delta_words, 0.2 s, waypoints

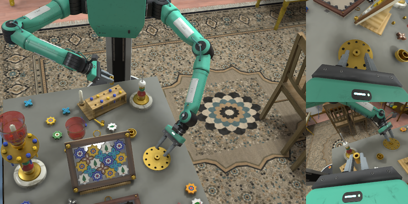R -124 1227 1221, 83 55 7, 9 -1 -100, 20. L 145 1446 955, -59 64 -50, -65 0 76, 49. Base. Camera 2298, 5 75 66, 100 -7 0

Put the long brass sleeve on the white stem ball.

R right 41 up 12 away 34 ccw 4 close 8 B500500500
